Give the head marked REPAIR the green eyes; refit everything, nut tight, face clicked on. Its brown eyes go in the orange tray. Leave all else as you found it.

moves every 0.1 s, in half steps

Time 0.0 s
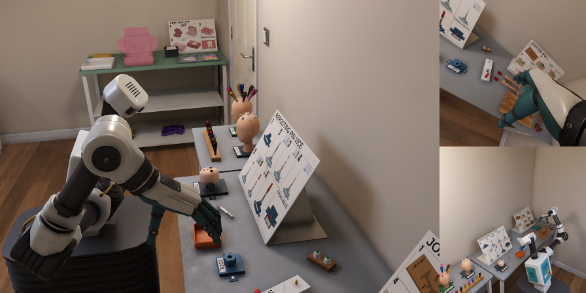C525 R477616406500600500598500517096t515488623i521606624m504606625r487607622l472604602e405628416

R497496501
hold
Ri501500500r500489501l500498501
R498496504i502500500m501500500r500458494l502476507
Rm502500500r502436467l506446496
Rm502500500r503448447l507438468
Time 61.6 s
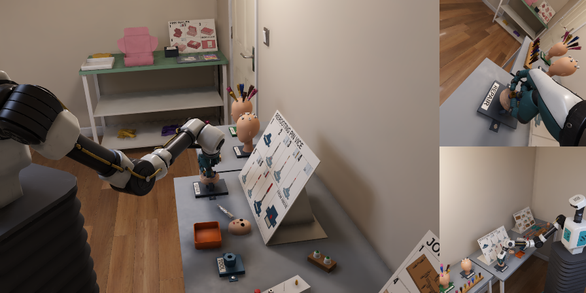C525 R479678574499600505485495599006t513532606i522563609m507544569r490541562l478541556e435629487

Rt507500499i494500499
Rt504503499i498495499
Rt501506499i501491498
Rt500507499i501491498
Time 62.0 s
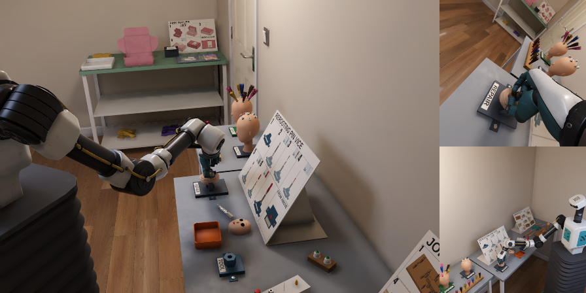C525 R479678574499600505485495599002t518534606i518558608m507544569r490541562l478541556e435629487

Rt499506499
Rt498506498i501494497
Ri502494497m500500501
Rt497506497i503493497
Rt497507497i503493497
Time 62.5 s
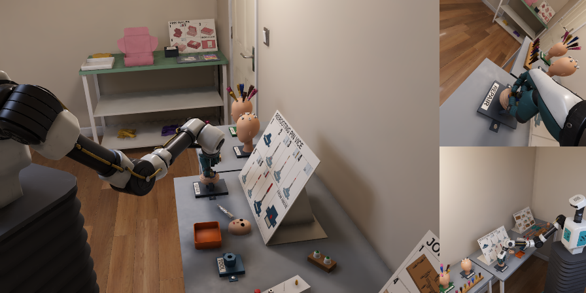C525 R479678574499600505485495599002t516534607i519558609m507544570r490541562l478541556e435629487

Rt497508497i503492497
hold
Rt499508498i501492497
hold
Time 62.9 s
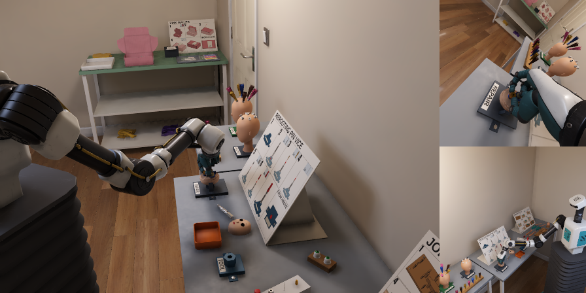C525 R479677574499600505485495599000t511536606i525556609m507544570r490541562l478541556e435629487

Rt497500500i503500500
Rt496498500i503503500
Rt497497500i502504500
Rt502497500i498505500
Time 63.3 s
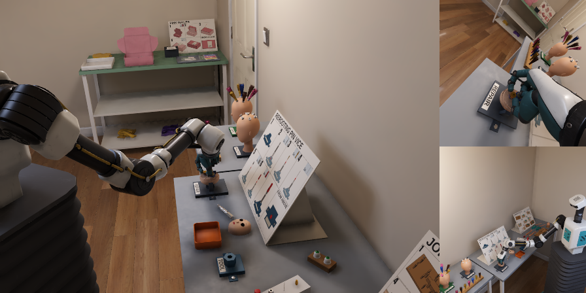C525 R478678574499600505485495599001t508536606i528558609m507544570r490541562l478541556e435629487

Rt507496500i493505500
Rt510496500i490504500
Rt508498500i492501500
Rt505501499i496497499
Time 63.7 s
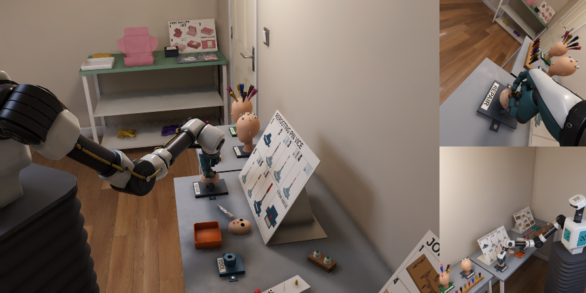C525 R479678574499600505485495599007t517531606i519563609m507544570r490541562l478541556e435629487

Rt502505499i500493498
Rt500508498i501491497
Rt499507499
Rt498506498
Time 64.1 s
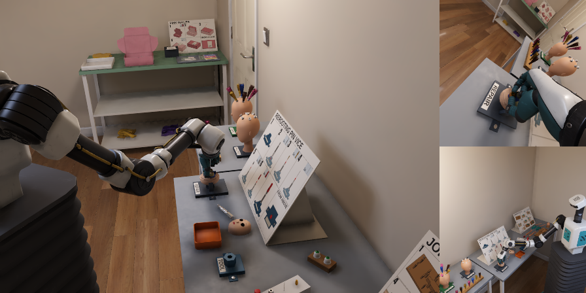C525 R479678574499600505485495599002t518534606i518559608m507544570r490541562l478541556e435629487

Rt498506498i502494498
Rt498506497i503493497
Rt497507497
Ri503493497
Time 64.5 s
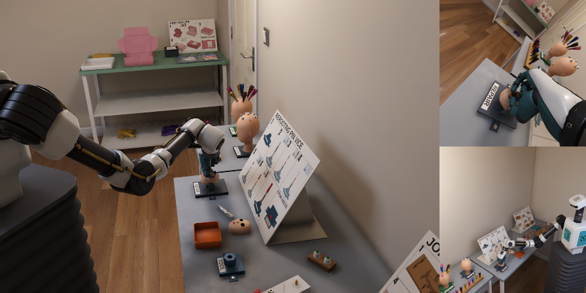C525 R479678574499600505485495599002t515535606i521558609m507544570r490541562l478541556e435629487

Rt498508498i502492497
hold
Rt499508498
Rt497501500i502499500
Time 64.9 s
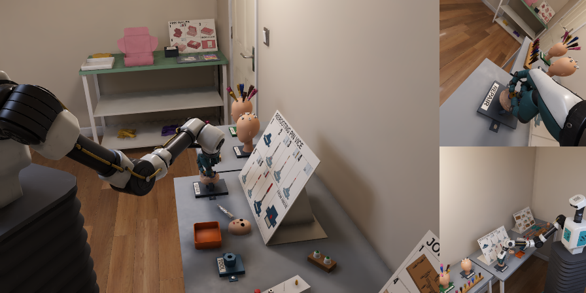C525 R479677574499600505485495599000t511536607i525556609m507544570r490541562l478541556e435629487

Rt496498500i504502500
hold
Rt500497500i500504500
Rt505496500i495505500
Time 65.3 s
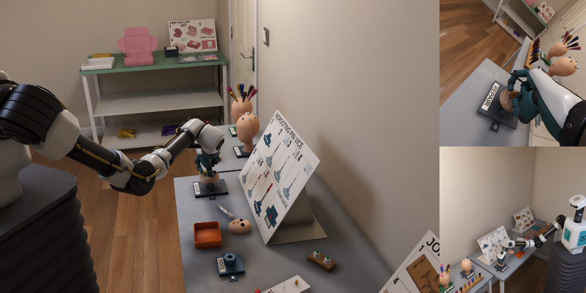C525 R478678574499600505485495599001t508535606i529558609m507544570r490541562l478541556e435629487

Rt509496500i491505500
Rt510497500i491503500
Rt506500499i494499499
Rt502504499i498494498
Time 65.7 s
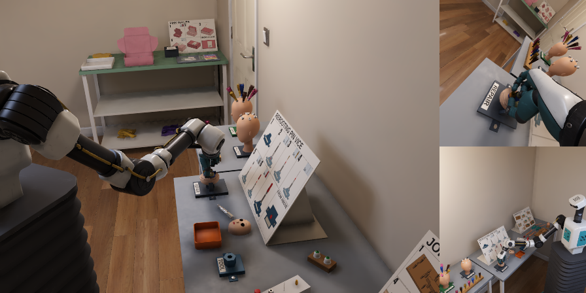C525 R479678574499600505485495599007t518531606i519563609m507544570r490541562l478541556e435629487

Rt500507498i500491498
Rt499507499i501491498
hold
Rt499506498i502494497
Rt498506497i502494497
